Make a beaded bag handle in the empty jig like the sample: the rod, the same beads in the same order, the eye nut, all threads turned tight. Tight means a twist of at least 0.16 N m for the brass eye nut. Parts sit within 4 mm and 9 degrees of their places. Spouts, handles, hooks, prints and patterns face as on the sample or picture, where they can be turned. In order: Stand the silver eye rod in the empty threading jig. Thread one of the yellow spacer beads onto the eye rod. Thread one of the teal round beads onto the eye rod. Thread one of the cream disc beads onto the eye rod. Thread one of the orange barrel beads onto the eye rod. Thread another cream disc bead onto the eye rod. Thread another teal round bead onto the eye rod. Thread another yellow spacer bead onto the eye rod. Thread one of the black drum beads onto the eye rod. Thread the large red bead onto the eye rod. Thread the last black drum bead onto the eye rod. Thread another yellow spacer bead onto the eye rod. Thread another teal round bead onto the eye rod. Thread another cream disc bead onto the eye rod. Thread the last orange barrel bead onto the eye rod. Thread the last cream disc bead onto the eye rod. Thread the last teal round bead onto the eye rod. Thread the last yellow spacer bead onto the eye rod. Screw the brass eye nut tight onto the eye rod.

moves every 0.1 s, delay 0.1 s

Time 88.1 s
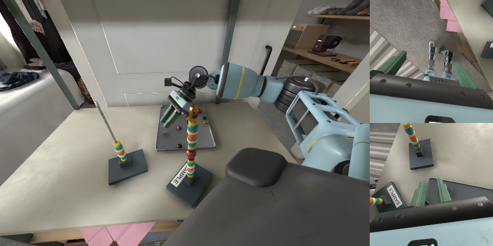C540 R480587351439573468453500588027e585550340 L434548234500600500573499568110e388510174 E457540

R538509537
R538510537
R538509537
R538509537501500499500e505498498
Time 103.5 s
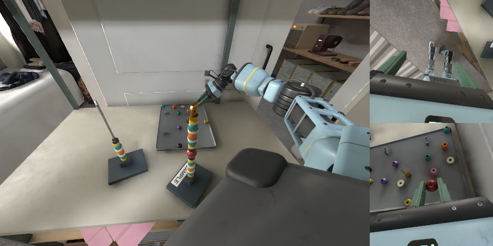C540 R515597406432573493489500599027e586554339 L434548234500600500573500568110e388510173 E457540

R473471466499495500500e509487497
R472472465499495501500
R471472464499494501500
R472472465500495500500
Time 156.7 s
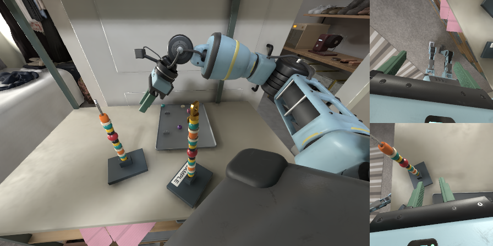C540 R463565347438578487481501598036e572538343 L434547233500600500573500568110e389509173 E457540

R519521547501518497500e513503497
R520521547501519498500e512502497
R520519547501519499500e511503497
R520520547501518499500
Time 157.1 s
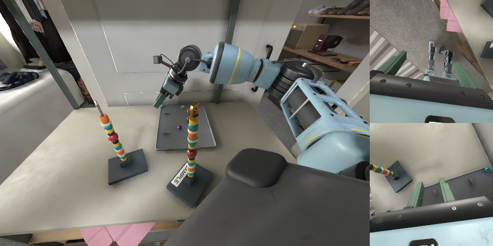C540 R471574368440580505509501600036e577541342 L434547234500600500573500568110e388510173 E457540

R519519547502518500500
R519520547502519501500
R520519547502519501500
R520518547502518502500
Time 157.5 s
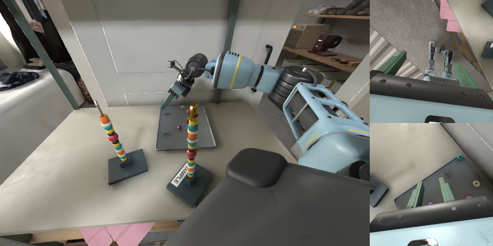C540 R479583388443579522535499594036e580544341 L434548234500600500573500568110e388510173 E457540

R520519547502518502500
R520519546502518503500e497504501
R520519546502518504500e496504501
R519519545503517504500
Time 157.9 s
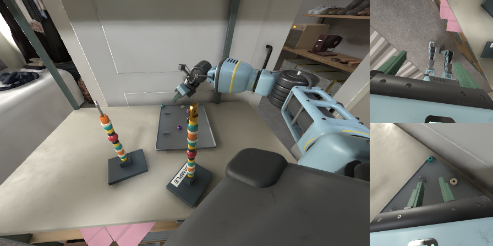C540 R488591409449577538559499581036e579547342 L434548234500600500573500568110e388510173 E457540

R515523536503514503500
R511525525502510502500
R506523513501505501500
R502518505
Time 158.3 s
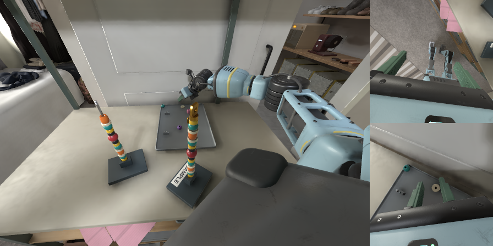C540 R493601422454573549573500569036e576550342 L434548234500600500573500568110e388510173 E457540

R501510501
hold
hold
hold
R500501500500502500500
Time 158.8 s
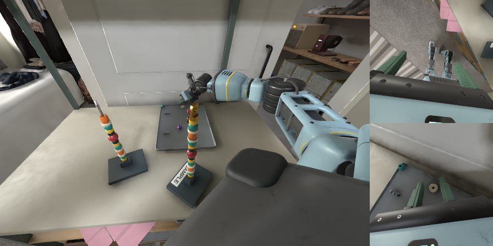C540 R494604423454573550573500568036e575552343 L434548234500600500573500568110e388510173 E457540

R500501500500505500500
R499501500500508500500
R499501501500511500500
R500502501500513500500
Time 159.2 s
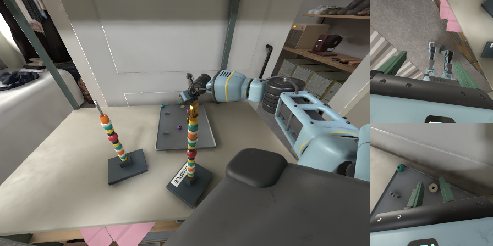C540 R494605423457573553577500563036e575552343 L434548234500600500573500568110e388510173 E457540

R500501501500512500500
R501501501500509500500
R501501501500506500500
R500501500500503500500
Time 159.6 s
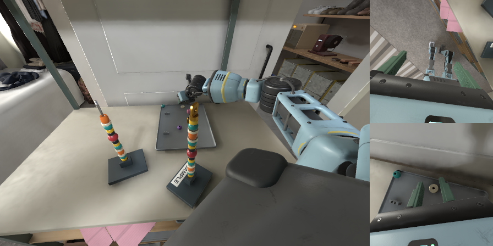C540 R494605424467573560587500548036e573552343 L434548234500600500573500568110e388510173 E457540

hold
R500500500
hold
hold
R500504500
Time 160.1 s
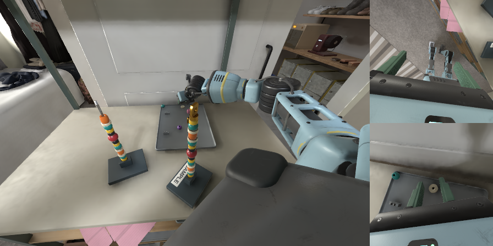C540 R494605424468573560588500547036e572552343 L434548234500600500573500568110e388510173 E457540

R500509499
R500514499e497501501
R500515500
R500512500
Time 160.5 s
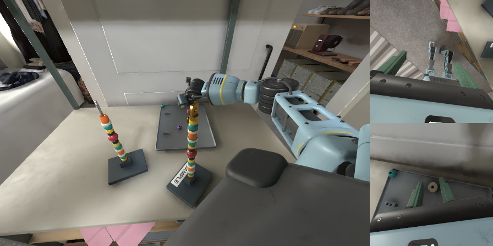C540 R494610424468573560588500547036e571553343 L434547234500600500573500568110e388510173 E457540

R500509499
R500504500
hold
R500500500
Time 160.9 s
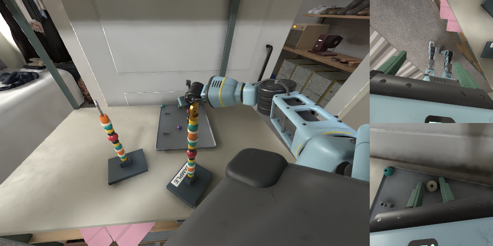C540 R494613424468573560588500547036e571554343 L434547234500600500573500568110e388510173 E457540

R500500500500500500484
hold
hold
hold
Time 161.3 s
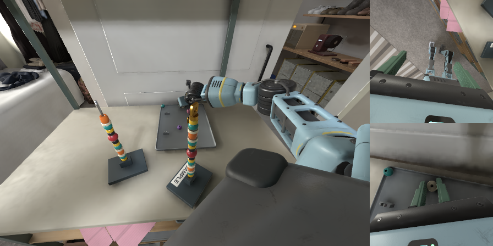C540 R494613424468573560588500547024e571554343 L434547234500600500573500568110e388510173 E457540

hold
R500500500500500500494
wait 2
R500492500
R500483499
R498470496499499500500
R496464492499496499500
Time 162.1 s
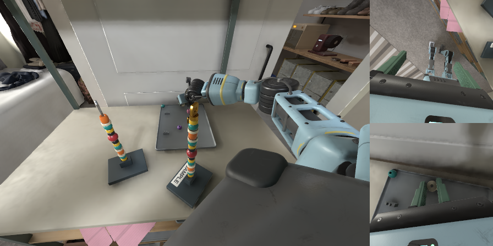C540 R494606423468573560588500548024e573551343 L434547234500600500573500568110e388510173 E457540

R491464483498491497500
R487469473497487496500
R484473467496484496500
R483474464496482496500
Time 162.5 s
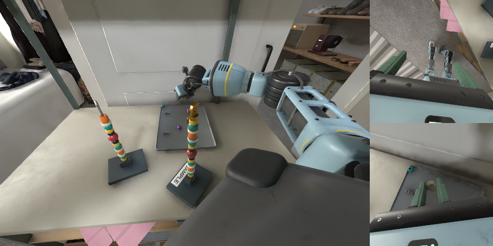C540 R490593414463576553580498560024e575547343 L434547234500600500573500568110e388510173 E457540

R483476464496482496500e503488499
R482476463496482496500e501488499
R482476463497481497500e501490499
R482475463497481498500
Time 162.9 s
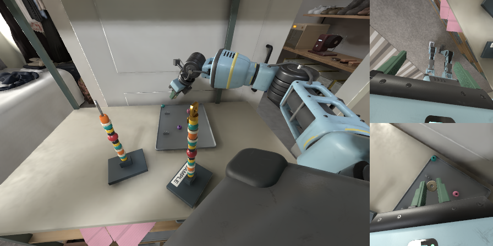C540 R482582398455581538561497579024e577543342 L434547234500600500573500568110e388510174 E457540

R483475463497481499500
R483475464498482499500
R483476464498482500500
R483475464498481500500
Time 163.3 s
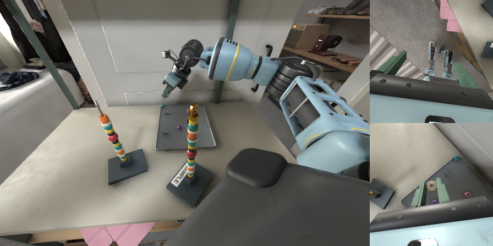C540 R474571381448583520534499594024e575539342 L434548234500600500573500568110e388510173 E457540

R483474463498481501500
R483474463498481502500
R483475463499481502500e490490500
R483474463499481503500
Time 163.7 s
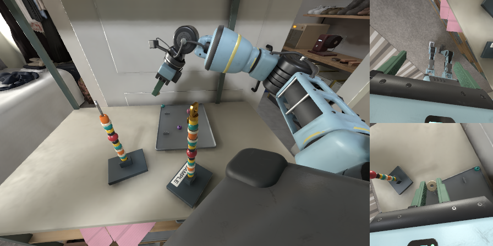C540 R468561366443582504509501600024e572537343 L434548234500600500573500568110e388510173 E457540

R484474464499482503500
R484474464499482504500
R483474463499482505500
R483474463499482505500
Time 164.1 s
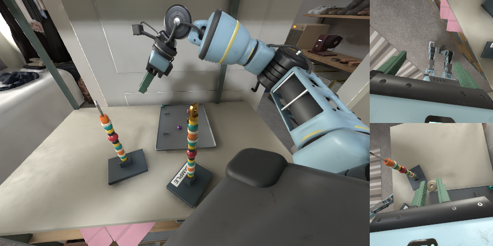C540 R461550350440579487482502598024e567533343 L434548234500600500573500568110e388510173 E457540

R484475463499482506500
R484477463499484506500
R483484462499488504500e484492499
R483491462500492503500
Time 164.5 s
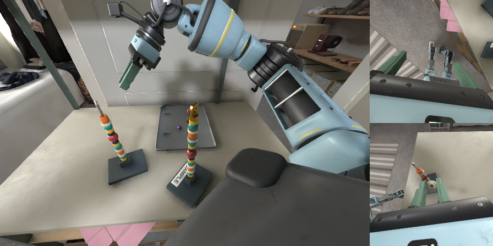C540 R454539334439574471458501591024e560531344 L434548234500600500573500568110e388510173 E457540

R486497470500496502500
R491499480
R496502490
hold
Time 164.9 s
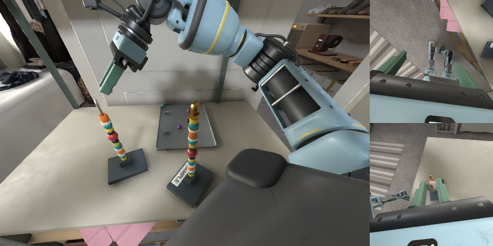C540 R450537322440573468453500588023e555528343 L434546233500600500573500568110e389509173 E457540

hold
hold
R495500498
R490501495
R486502494
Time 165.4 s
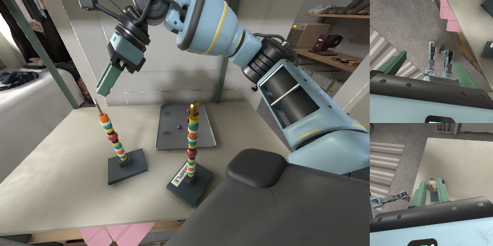C540 R448537321439573468453500588023e554528343 L434546233500600500573500568110e389509173 E457540

R486502494
R491504496
R496506497
R499507498
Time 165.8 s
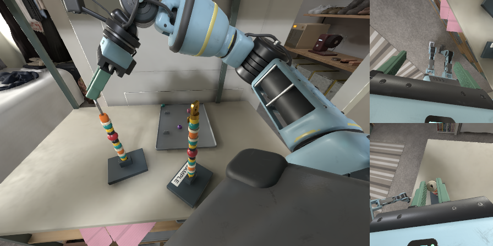C540 R444539319440573468453500588023e549528343 L434547233500600500573500568110e389509173 E457540

R499508499
R500511500
R500514500
R500518500
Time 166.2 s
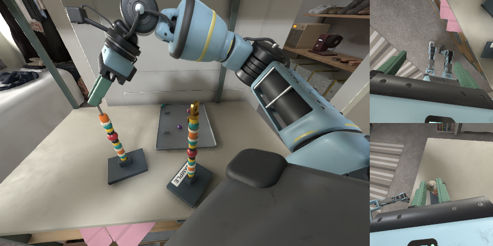C540 R443544319439573468453500588023e550530343 L434546233500600500573500568110e389509173 E457540

R500520500
R501517500
R501512500500500500513
R500506500
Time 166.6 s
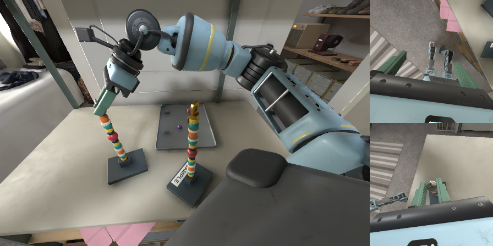C540 R443550319439573468453500588023e551533344 L434546233500600500573500568110e389509173 E457540

hold
hold
R500500500
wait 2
R506499503
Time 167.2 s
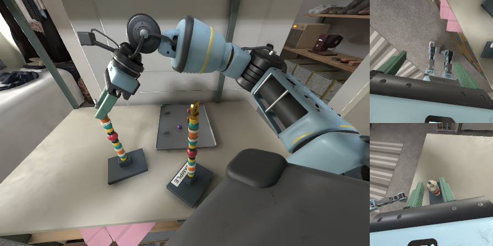C540 R443551319439573468453500588036e551534344 L434546233500600500573500568110e389509173 E457540

R514499507500500500497
R523500514500501500500e523500500
R527502522500502500500
R521508531500506500500
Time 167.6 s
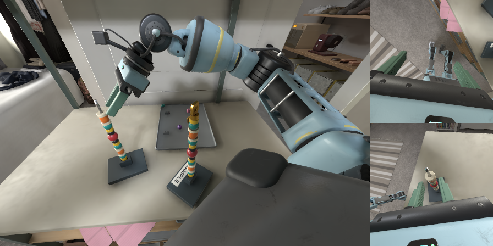C540 R450552323439573469454499589033e557535344 L434547234500600500573500568110e388510173 E457540

R512517539500511499500
R506520545500513499500
R504522548500514500500
R504522549500515500500
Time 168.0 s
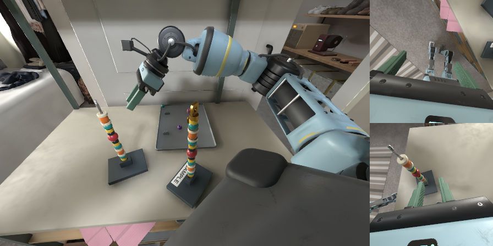C540 R455559341435573479469500595033e565538344 L434547234500600500573500568110e388510173 E457540

R505522549500515500500
R505522549500515500500e506503499
R505523549501515500500e502504500
R505521549501515500500e500506500
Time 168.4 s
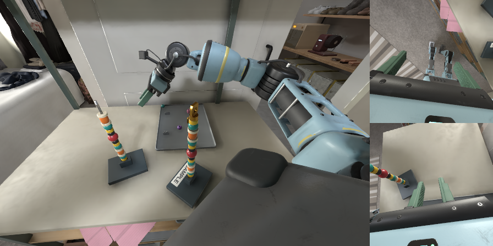C540 R457569362432573493490500600033e568542344 L434548234500600500573500568110e388510174 E457540

R505524548500515500500
R505521549500516500500
R505523548500515499500
R505522549501515500500
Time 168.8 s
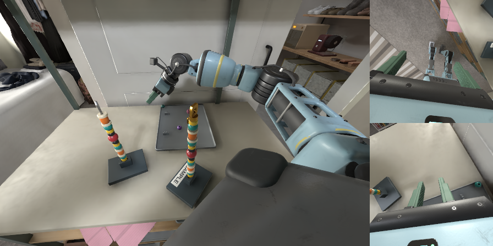C540 R459580386433573510515500599033e565546345 L434548234500600500573500568110e388510174 E457540

R505522549501515500500
R506523549501515500500
R506522549501515500500
R506523549500515500500
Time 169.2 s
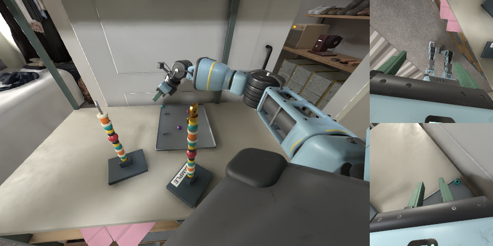C540 R461588404436573523534500594033e560549345 L434548234500600500573500568110e388510174 E457540

R505522546500514500500
R504525535501512500500
R502526524501508500500
R501523513501504500500
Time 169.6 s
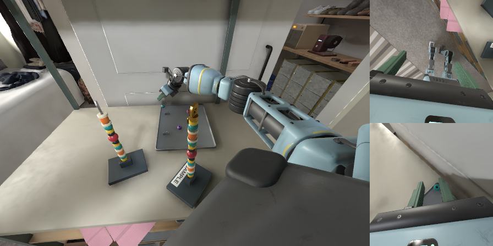C540 R463599421442573535551500586033e548553345 L434548234500600500573500568110e388510173 E457540

R500517505
R500509501
hold
hold
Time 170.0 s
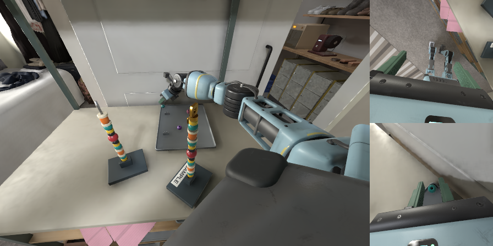C540 R463605424442573536553500585033e544557344 L434548234500600500573500568110e388510173 E457540

R499506499
R499511498
R498514497499501500500
R498512498
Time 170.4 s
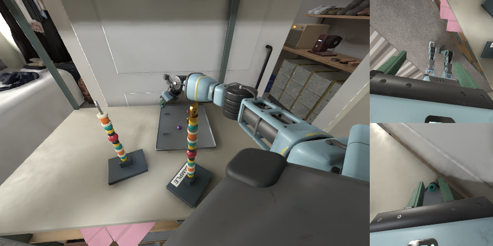C540 R463608423442573536553500585033e544558344 L434548234500600500573500568110e388510174 E457540

R499508498
hold
hold
hold
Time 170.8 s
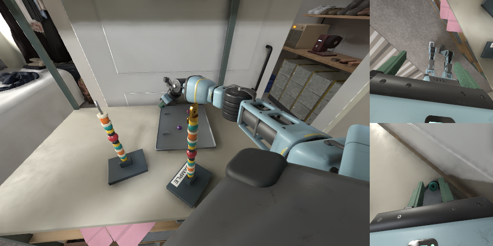C540 R462611422442573536554500584033e543560343 L434548234500600500573500568110e388510174 E457540

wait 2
R500501500
R500502500
R500503500
R500503500
R500502500
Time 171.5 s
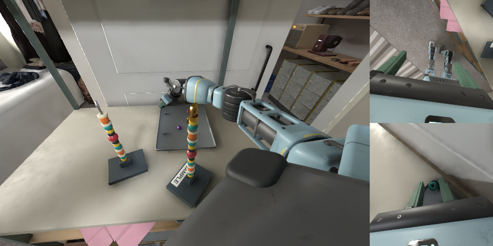C540 R462612423443573536554500584033e543560343 L434548234500600500573500568110e388510174 E457540

R500503500
hold
R500500500
hold
hold
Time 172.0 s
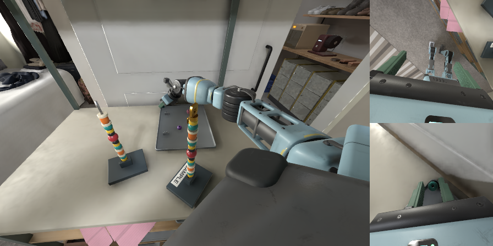C540 R463612423442573536554500584033e543561343 L434548234500600500573500568110e388510174 E457540

hold
hold
hold
hold
R500500500500500500484
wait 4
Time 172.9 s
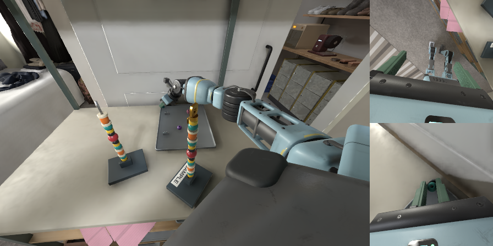C540 R462612422442573536554500584022e543561343 L434548234500600500573500568110e388510174 E457540

R500500501500500500494
hold
hold
hold
R500492500
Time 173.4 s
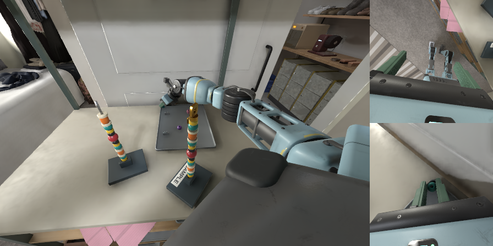C540 R462612423442573536554500584022e543561343 L434548234500600500573500568110e388510174 E457540

R500483499
R499471496500499500500
R498464490500497500500
R496460479500493500500
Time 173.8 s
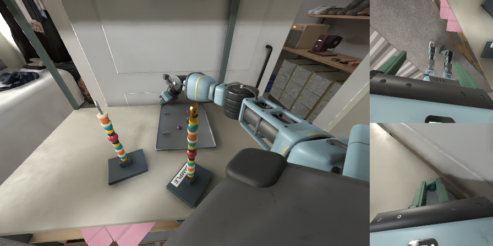C540 R462605422442573536553500585022e545557344 L434548234500600500573500568110e388510173 E457540

R495464468500489500500
R493467460499486500500
R492469456499485500500
R492469454499484500500
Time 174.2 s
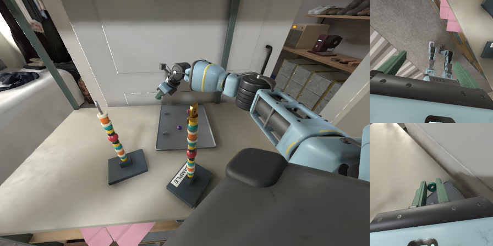C540 R460589410438573528541500591022e555550345 L434548234500600500573500568110e388510174 E457540

R492468454500484500500
R492468454500484500500
R493469455499484500500
R493470455499484500500
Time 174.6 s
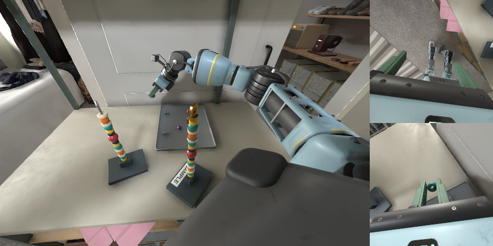C540 R457574388433573511516499599022e562545345 L434548234500600500573500568110e388510174 E457540

R493469455499485500500e503487499
R493469455499485500500
R493468455500485500500
R493469455500484500500
